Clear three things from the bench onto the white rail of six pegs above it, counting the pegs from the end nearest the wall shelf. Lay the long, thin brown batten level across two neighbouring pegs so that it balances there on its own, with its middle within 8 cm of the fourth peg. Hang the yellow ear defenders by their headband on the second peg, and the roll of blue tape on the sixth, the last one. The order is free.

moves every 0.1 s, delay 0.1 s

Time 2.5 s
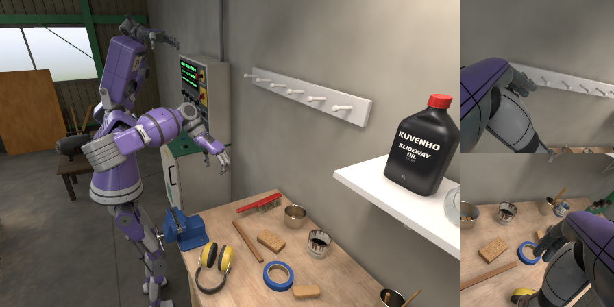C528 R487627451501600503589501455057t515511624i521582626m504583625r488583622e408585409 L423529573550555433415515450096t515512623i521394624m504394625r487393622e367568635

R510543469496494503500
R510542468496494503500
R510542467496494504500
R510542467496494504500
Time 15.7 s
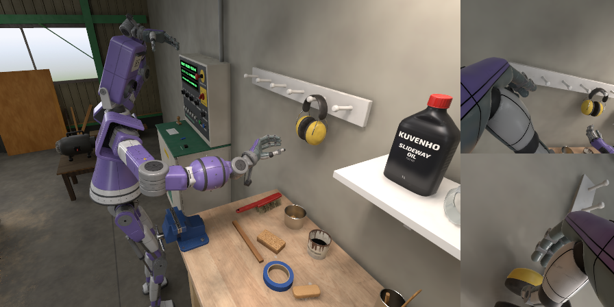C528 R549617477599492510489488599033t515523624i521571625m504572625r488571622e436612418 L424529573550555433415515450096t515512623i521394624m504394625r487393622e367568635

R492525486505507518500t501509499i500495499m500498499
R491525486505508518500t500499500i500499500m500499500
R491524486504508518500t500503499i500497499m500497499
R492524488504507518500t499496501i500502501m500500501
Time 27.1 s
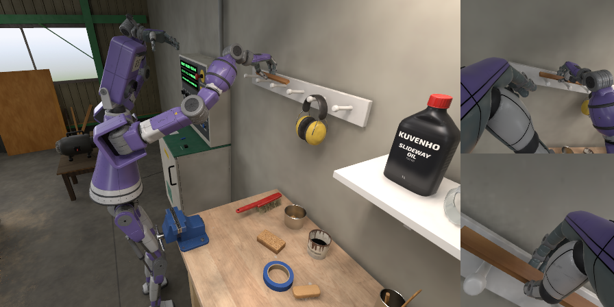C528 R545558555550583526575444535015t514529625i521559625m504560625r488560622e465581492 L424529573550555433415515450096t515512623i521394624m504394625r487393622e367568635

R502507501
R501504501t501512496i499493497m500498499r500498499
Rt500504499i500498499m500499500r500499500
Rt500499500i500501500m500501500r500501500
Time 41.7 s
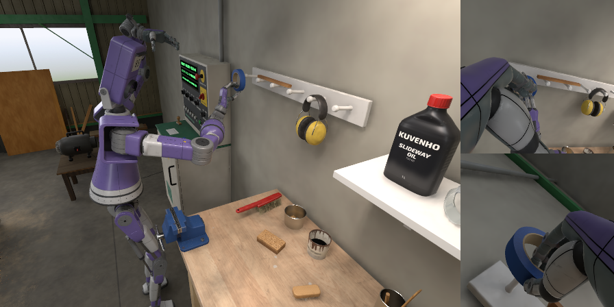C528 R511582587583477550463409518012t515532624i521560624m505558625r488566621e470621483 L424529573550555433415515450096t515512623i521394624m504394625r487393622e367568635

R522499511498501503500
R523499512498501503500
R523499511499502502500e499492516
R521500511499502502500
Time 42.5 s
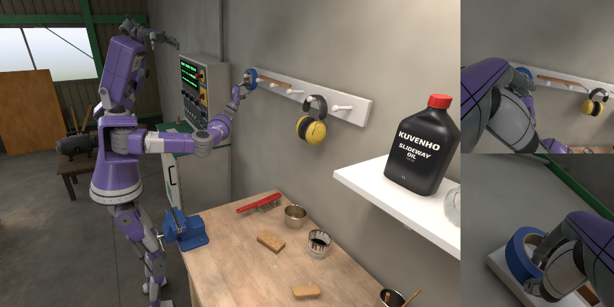C528 R526584594586482548469408522012t515532624i521560624m505558625r488566621e469618494 L424529573550555433415515450096t515512623i521394624m504394625r487393622e367568635

R502508501
R501505501t500515495i500494498m500495498
Rt500505499i500498500m500498500r500499500
R500501500t500499500i500501500m500501500r500501500
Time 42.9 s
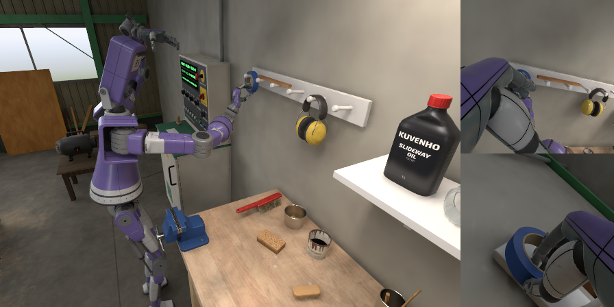C528 R527586594586483548469407522013t515531624i521560625m504558625r488566621e469620494 L424529573550555433415515450096t515512623i521394624m504394625r487393622e367568635

Rt500499500i500501500m500501500r500502500
Rt500499500i500502500m500502500r500503500
Rt500499500i500503500m500503500r500503500
Rt500496500i500506500m500507500r500505500
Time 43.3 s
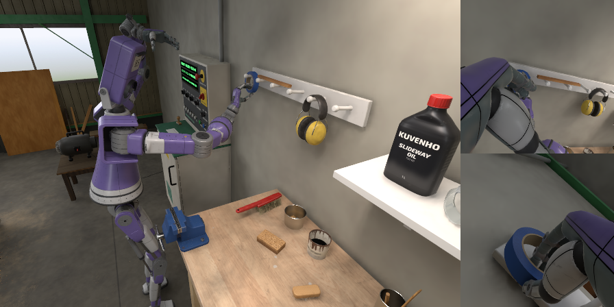C528 R527586594586483548469407522018t515529625i521562625m504560625r488569621e469620494 L424529573550555433415515450096t515512623i521394624m504394625r487393622e367568635

Rt500495500m500508500r500503500
Rt500497500r500500501
Rt500500499i500501501r500497500
Rt500501500
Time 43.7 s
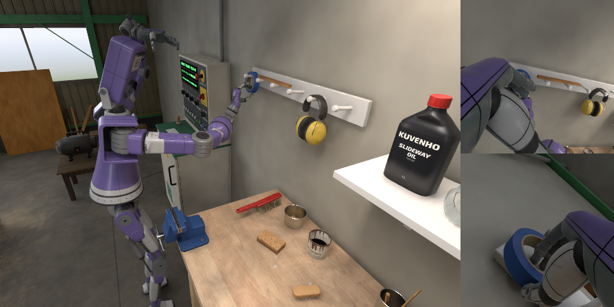C528 R527586594586483548469407522028t515525625i521568625m504568625r488570622e469620494 L424529573550555433415515450096t515512623i521394624m504394625r487393622e367568635

hold
Rr500499500
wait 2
R497500498
R492500496
R485500493
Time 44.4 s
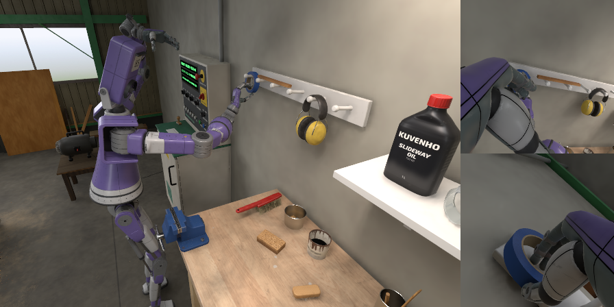C528 R526586594586483548469408522027t515526625i521567626m504568625r488568621e469620493 L424529573550555433415515450096t515512623i521394624m504394625r487393622e367568635

R478500489t500498500i500502500m500502500r500502500
R470500485t500492500i500508500m500508500r500508500e502503478
R464499482t500489500i500512500m500511500r500511500e501503475
R460500481i500509500e500504476
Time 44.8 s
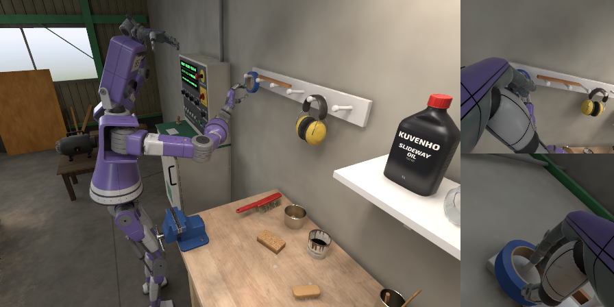C528 R515587589586483548469407522036t515521625i521572626m504573625r488573621e469622484 L424529573550555433415515450096t515512623i521394624m504394625r487393622e367568635

R457500480e499505477
R457500480e499505479
R461499481e499504483
R471500485e499503489
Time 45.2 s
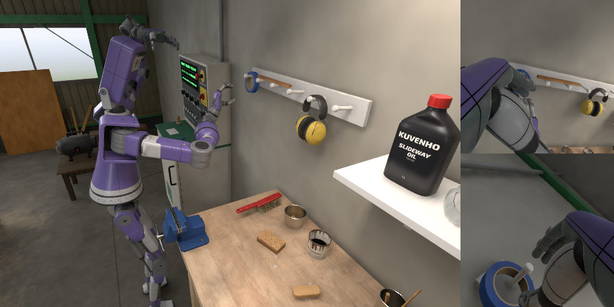C528 R498586581586483548469407522049t515515625i521579626m504579625r488579621e469624475 L424529573550555433415515450096t515512623i521394624m504394625r487393622e367568635

R481500491e499502494
R491500496e499500498
hold
hold
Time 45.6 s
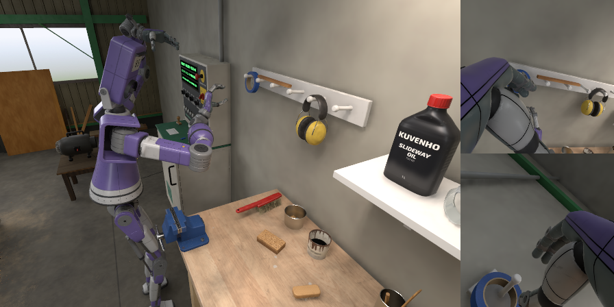C528 R490586577586483548469407522049t515515625i521579626m504579625r488579621e469624473 L423528573550555433415515450096t515512623i521394624m504394625r487393622e367568635

hold
hold
hold
hold
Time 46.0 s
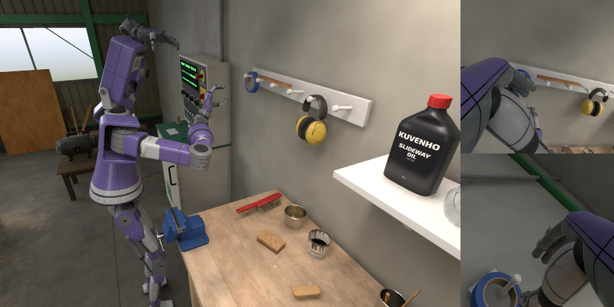C528 R490587577586483548469407522049t515515625i521579626m504579625r488579621e469624474 L424529573550555433415515450096t515512623i521394624m504394625r487393622e367568635

hold
hold
hold
hold
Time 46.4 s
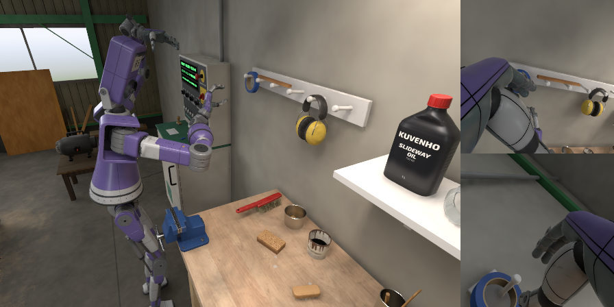C528 R490587577586483548469407522049t515515625i521579626m504579625r488579621e469624474 L423529573550555433415515450096t515512623i521394624m504394625r487393622e367568635

done
